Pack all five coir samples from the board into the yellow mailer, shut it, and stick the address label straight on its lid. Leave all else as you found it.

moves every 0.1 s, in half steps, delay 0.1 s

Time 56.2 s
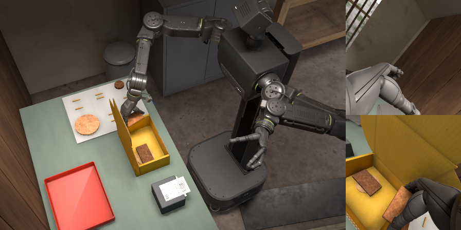C554 R468852489526597499419521446081t512491604i518589604m503585606r490585603l476583588e489786575 L559750392409511460460505591081t513510603i518411604m503410605r489410602l476412586e663766427

R556504368497520518500e510508374
R551510381499526526500t500511503r500498500e518508373
R546518396501530531500e526512377
R539546415502530533500e530530384
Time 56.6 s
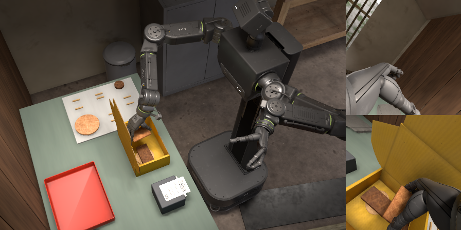C554 R475854470515599497411512456081t512490603i518589604m503585606r490585602l476583588e492786555 L559750392409511460460505591081t513510603i518411604m503410605r489410602l476412586e663765427

R530574430503526529500r500497501e537548395
R522602453502518521500e534564421
R512614476e527572450
R508604491e519568471
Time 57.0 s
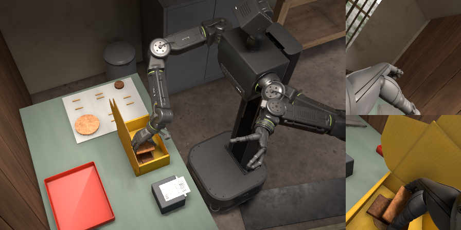C554 R479867461502600497406501467081t512490603i518589604m503585606r490585603l476583588e497794540 L559750392409511460460505591081t513510603i518411604m503410605r489410602l476412586e663765427

R504584501e513558484
R502552500
hold
R502510500
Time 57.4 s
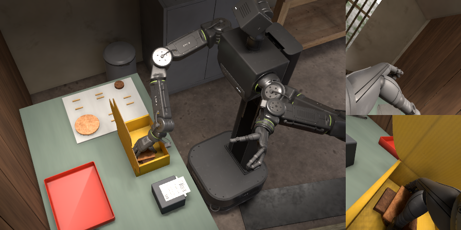C554 R479877461501600497405500468081t512490603i518589604m503585606r490585603l476583588e499800538 L559750392409511460460505591081t513510603i518411604m503410605r489410602l476412586e663766426

hold
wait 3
R502500500
R500502500
hold
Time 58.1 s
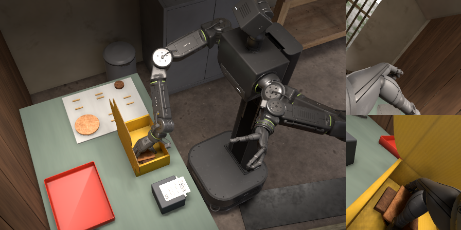C554 R479878461501600497405500468081t512490603i518589604m503585606r490585603l476583588e499801538 L559750392409511460460505591081t513510603i518411604m503410605r489410602l476412586e663766426

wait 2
Rt500508502i500496501m500498500r500499500
R504500501t500503501i500498501m500499500
Rt500499500i500501500m500501500r500501500
Ri500502499m500502500r500501500l500502499
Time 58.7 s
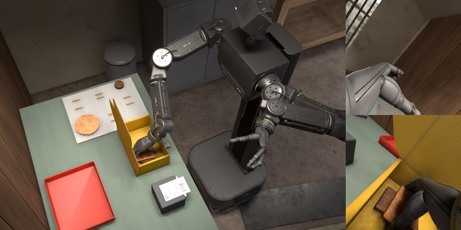C554 R478878461501600497405500468081t513489603i518589604m503585606r490585603l476583588e499801538 L559750392409511460460505591081t513510603i518411604m503410605r489410602l476412586e663766426

Rt500499500i500502499m500502500r500502500l500503498
Rt500499499i500503498m500503499r500503500l500503498
Rt500497498i500508496m500504498r500504499l500504498
Rt500497498i500509495r500503499l500502499
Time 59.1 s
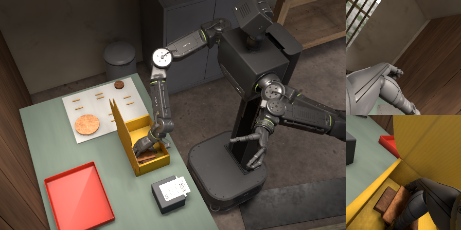C554 R478878461501600497405500468081t513485601i518590604m503588606r490588603l476586586e499801538 L559750392409511460460505591081t513510603i518411604m503410605r489410602l476412586e663766426

Ri500506496l500499500
Rt500501500i500500499m500502499r500503498l500499500
Ri500499500m500502499r500503498l500503498
Rm500502499r500503499l500504498
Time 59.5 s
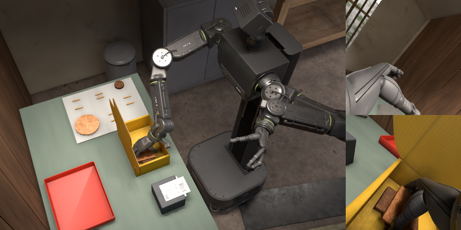C554 R478878461501600497405500468081t513484600i517592603m503592604r490592601l476587586e499801538 L559750392409511460460505591081t513510603i518411604m503410605r489410602l476412586e663766426

Ri500504498
Rm500501500r500501500l500502499
Rt500501500i501505497
Rt500500499i500502498
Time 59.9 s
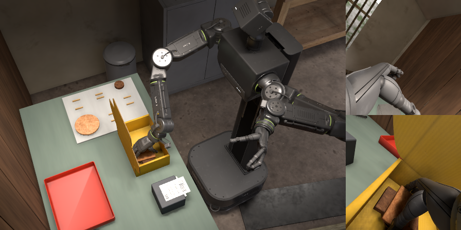C554 R478878461501600497405500468081t513485601i517592603m503593603r489594600l476591584e499801538 L559750392409511460460505591081t513510603i518411604m503410605r489410602l476412586e663766426

Rt500499499i500501499
Ri500501499
Rt500500501i500504498
hold
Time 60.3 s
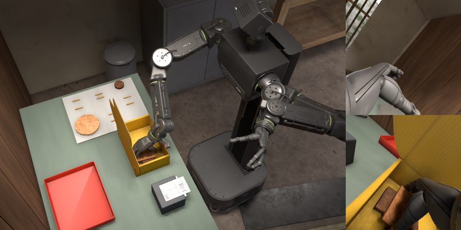C554 R478878461501600497405500468081t513484600i517591603m503594603r489594600l476591583e499801538 L559750392409511460460505591081t513510603i518411604m503410605r489410602l476412586e663766426

R502494500i500503498
R504470503
R503440509i500502499
R498406522e478442535
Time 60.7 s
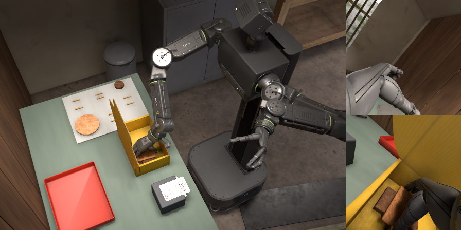C554 R478876461501600497405500467081t513485601i517591603m503594603r489594600l476591583e498799540 L559750392409511460460505591081t513510603i518411604m503410605r489410602l476412586e663766426

R493390539498498500500l500501499e469428560
R481404574498494500500e464434589
R467434606496490497500e462446625
R457462631497488495500e466464648
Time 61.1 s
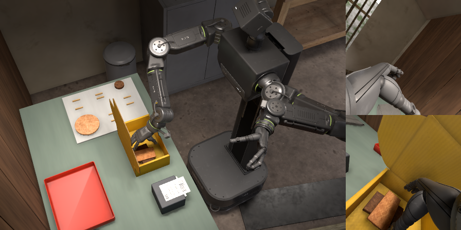C554 R476861468501600496406499466081t513485601i517591603m503594603r489594600l476592583e493788551 L559750392409511460460505592081t513510603i518411604m503410605r489410602l476412586e663766426

R453478642495488495500e476474658
R452486646495488495500e488482660
R452490646495488495500
R452494646495488495500
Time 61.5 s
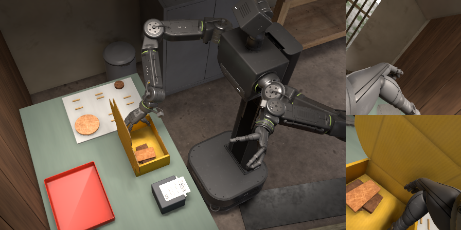C554 R468857490503600493408500460081t513485601i517591603m503594603r489594600l476592583e489784576 L559750392409511460460505592081t513510603i518411604m503410605r489410602l476412586e663766426

R454502646497488495500
R454510646496488497500e532506640
R456516647494488497500e540506629
R456520647494488497500e546502618
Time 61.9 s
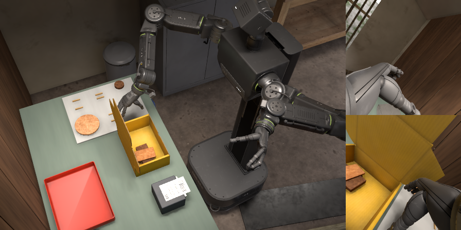C554 R460857513506599491411501454081t513485601i517591603m503594603r489594600l476592582e493784599 L559750392409511460460505592081t513510603i518411604m503410605r489410602l476412586e663766427

R456522645494488497500e550512608
R456524645494486497500e552520596
R455524644494486497500e552526586
R455524644494488497500e551528578
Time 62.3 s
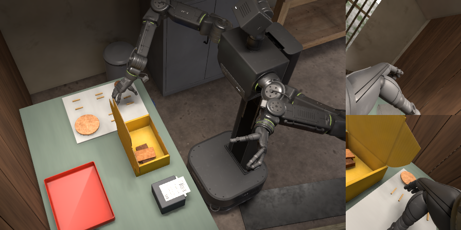C554 R452861536509599488415502447081t513485601i517591603m503594603r489594600l476592582e502787616 L559750392409511460460505592081t513510603i518411604m503410605r489410602l476412586e663766426

R456522645496488497500e546530561
R456522645496488499500e538528547
R458526639496486499500
R467538608496488499500
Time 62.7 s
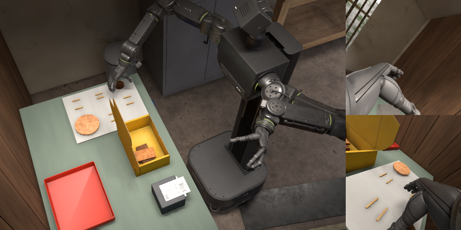C554 R444865558512598486419502442081t513485601i517591603m503594603r489594600l476592582e509791626 L559750392409511460460505592081t513510603i518411604m503410605r489410602l476412586e663766426

R479548572496490499500
R492540537
hold
hold
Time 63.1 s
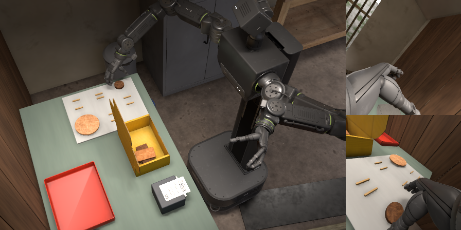C554 R440871570514598485422501438081t513485601i517591603m503594603r489594600l476592582e509794626 L559750392409511460460505592081t513510603i518411604m503410605r489410602l476412586e663766426

hold
hold
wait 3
R507496495
hold
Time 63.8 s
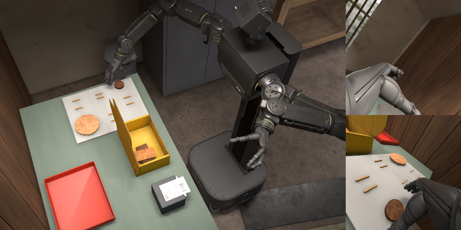C554 R440872571514598485422501437081t513485601i517591603m503594603r489594600l476592582e509794626 L559750392409511460460505591081t513510603i518411604m503410605r489410602l476412586e663766426

R507496495
hold
hold
hold
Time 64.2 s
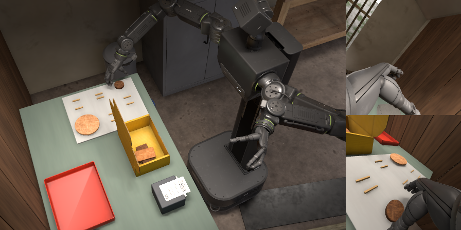C554 R440872570514598485422501437081t513485601i517591603m503594603r489594600l476592582e509794626 L559750392409511460460505591081t513510603i518411604m503410605r489410602l476412586e663766426

hold
Rt500501500i499502499m500491501r500496501l501499501
Rt500503501i497500500m500467494r500476501l501488506
Rt500504502i496499500m501448473r501447484l504459504
Ri497499500m502457461r502448462l506444482
Rm502479468r502469457l505458463
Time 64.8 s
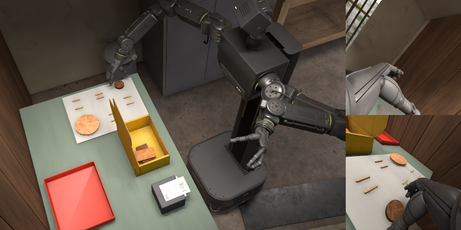C554 R440872570514598485422501437069t513487602i514590604m504548587r490551593l479562590e509794626 L559750392409511460460505591081t513510603i518411604m503410605r489410602l476412586e663766426

Rm501495485
Rm500499495
Rr500501497
R507498497502500500500t500505502i500491502r500500498l500500496
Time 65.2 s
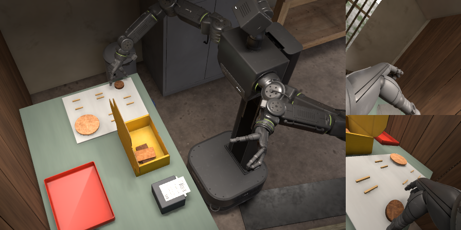C554 R440872570514598485422501437062t513489603i513589604m505537563r492534557l482532553e509794626 L559750392409511460460505591081t513510603i518411604m503410605r489410602l476412586e663766426

R507502497509500506500i500490502r500500499l500500497
R507510495518500513500i500492501
R507520493527500519500t500506500i500495500
R508530491527500521500i500496500
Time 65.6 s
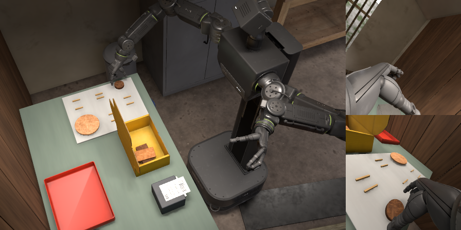C554 R440873570510599490422502438051t513494604i513579606m505537563r492534555l482532550e509793626 L559750392409511460460505591081t513510603i518411604m503410605r489410602l476412586e663766426

R508542491520500516500t500505500i500495500
R507546493t500505500i500495500
R507534495505500505500t500506500i500496500
Ri500496500
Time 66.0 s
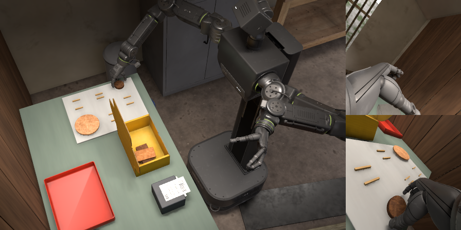C554 R440879570502600500422502438041t513501605i513573605m505537563r492534555l482532550e507794623 L559750392409511460460505591081t513510603i518411604m503410605r489410602l476412586e663766426

Rt500504500i500495500
Rt500504500
Rt500504500i500495500
Rt500504500i500495500
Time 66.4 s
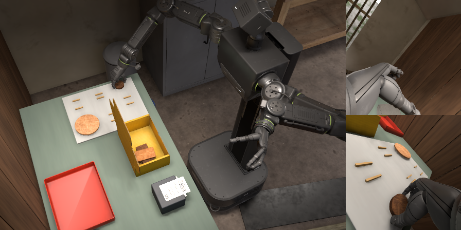C554 R440881570501600501422501438033t513506604i513567606m505537563r492534555l482532550e507794623 L559750392409511460460505591081t513510603i518411604m503410605r489410602l476412586e663766426

Rt500504500m500500499
Rt500510500i500490499m500500497r500500498l500500498
Rt501515499i501485498l501500498
Rt501515499m500500497r500500497l501500498
Rt501517498i502484497m500500497l501500498
Rr500500498
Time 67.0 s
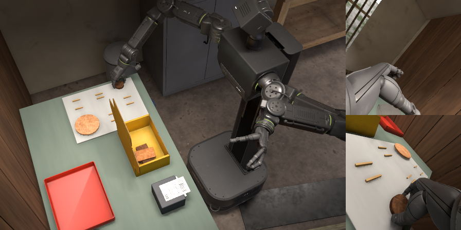C554 R440881570501600501422502438030t513508605i513565606m505537559r492534553l483533548e507794623 L559750392409511460460505591081t513510603i518411604m503410605r489410602l476412586e663766426

Rm500500497r500500498l500500498
Rr500500498l500500498
R507490497
R507466497i501485497m500500498r500500498l500501498
R510440488
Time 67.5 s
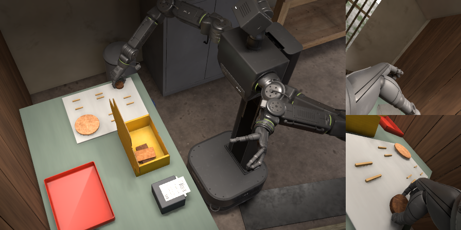C554 R440880570501600501422502438028t513510604i513564605m505537556r492533550l482533545e507794623 L559750392409511460460505591081t513510603i518411604m503410605r489410602l476412586e663766426

R518420465500496500500
R529418436500494502500t500515498m500501498r500501499l500501499
R539432403500492502500
R547450380500490502500
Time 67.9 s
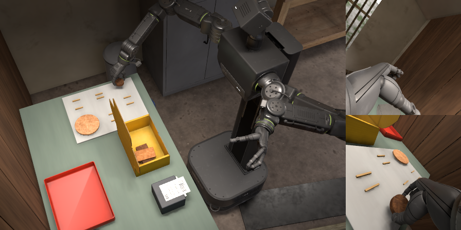C554 R442869564501600501423501436028t513510604i513564605m505537553r492534548l482534544e508791625 L559750392409511460460505591081t513510603i518411604m503410605r489410602l476412586e663766426

R550462367500488502500
R552466363500488502500r500501499l500501499
R553468361499488504500e452492437
R555468361499488504500e452488427
